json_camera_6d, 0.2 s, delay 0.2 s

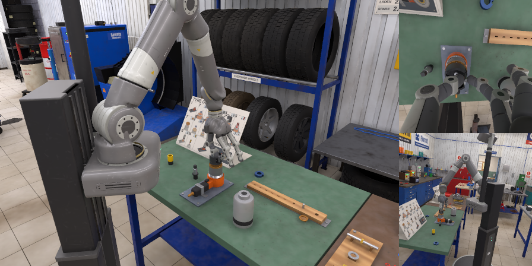R 84 95 1236, 10 94 33, 69 17 -70, 4, tips 0 -15 175, 30 94 176, 0 13 178, -30 95 176. Base. Camera 752, -2 -91 -40
{"arm": {"position": [0.084, 0.095, 1.236], "rotation": [0.716, -0.301, 0.630, 0.691, 0.172, -0.702], "gripper": 0.004, "thumb": [0.000, -0.015, 0.175], "index": [0.030, 0.094, 0.176], "middle": [0.000, 0.013, 0.178], "ring": [-0.030, 0.095, 0.176]}, "base": [0.000, 0.000, 0.000]}

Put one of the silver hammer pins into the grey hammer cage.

{"arm": {"position": [0.084, 0.095, 1.236], "rotation": [0.716, -0.301, 0.630, 0.691, 0.172, -0.703], "gripper": 0.012, "thumb": [0.000, -0.019, 0.175], "index": [0.030, 0.098, 0.174], "middle": [0.000, 0.017, 0.178], "ring": [-0.030, 0.099, 0.174]}, "base": [0.000, 0.000, 0.000]}
